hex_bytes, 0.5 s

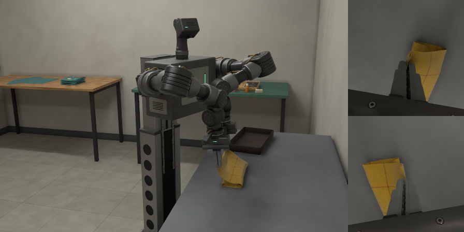R 175 598 1455, 11 99 -3, -95 11 29, 2. L 233 597 1648, 11 99 -3, 95 -11 -29, 2. Base. Camera 1487, -1 26 97, 100 2 0

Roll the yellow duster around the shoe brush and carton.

7FD8F0B0E8A680A7FEDA77FA712B1374080D806D9E800800800
